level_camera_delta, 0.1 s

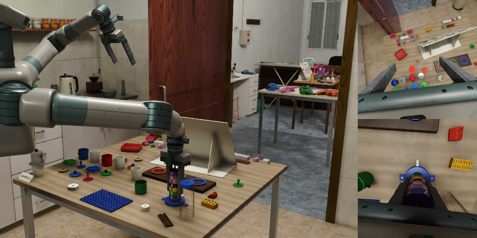R -12 651 1484, 0 100 0, 75 0 -66, 47. L -275 149 1913, 33 87 37, 75 0 -66, 128. Base. Camera 710, 0 23 97, 100 -1 0

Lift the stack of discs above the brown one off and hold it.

R500491500500500500490 L504509489499507502462 B500500500
